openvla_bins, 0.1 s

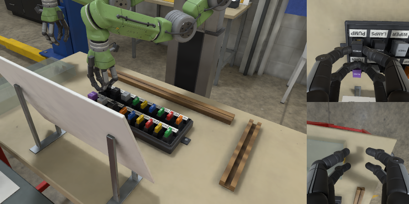R -437 -284 1055, -3 80 59, 39 -54 75, 32, tips 18 -24 146, 18 24 146, -18 24 146, -18 -24 146. L -184 -58 836, -7 78 62, 83 39 -40, 14, tips 19 13 145, 18 -17 145, -18 -5 145, -18 4 145. Base. Camera 530, 4 -80 -59

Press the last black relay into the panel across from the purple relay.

128 128 128 128 128 128 66 128 128 128 128 128 128 128 128 128 128 128 128 128 130 129 128 128 128 0 128 128 128 128 128 128 128 128 128 128 128 128 128 128 128
